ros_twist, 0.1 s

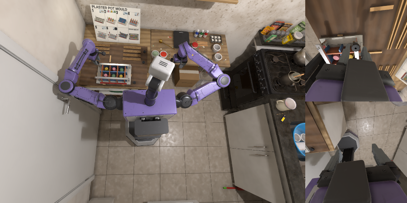R 381 -246 229, 0 0 -100, 0 -100 0, 94. L 492 406 114, 0 0 -100, 94 -34 0, 37. Base. Camera -181 78 1193, 26 -11 -96, -7 -99 10

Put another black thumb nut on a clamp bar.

right_twist: {linear: {x: 0.000, y: 0.000, z: 0.000}, angular: {x: 0.00, y: 0.00, z: 0.00}}
right_gripper: {position: 0.094}
left_twist: {linear: {x: 0.028, y: -0.229, z: 0.009}, angular: {x: -0.01, y: -0.01, z: -1.18}}
left_gripper: {position: 0.040}
cmd_vel: {linear: {x: 0.000, y: 0.000}, angular: {z: 0.00}}
